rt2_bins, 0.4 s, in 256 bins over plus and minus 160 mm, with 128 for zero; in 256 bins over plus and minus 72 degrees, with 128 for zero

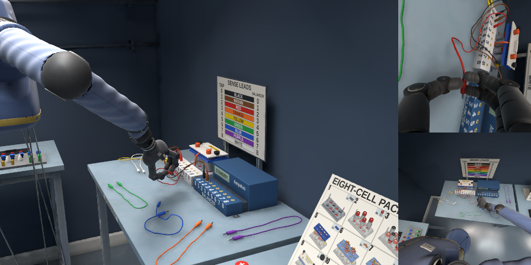R 621 -332 112, 53 37 -77, 78 15 61, 2, tips 0 -15 159, 15 7 161, -15 11 161. Base. Camera 88 -1854 690, 39 88 -25, 91 -41 -2

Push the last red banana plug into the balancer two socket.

0 153 107 130 179 139 92 255 128 128 128 128 128 128 128 128 128 128 128 128
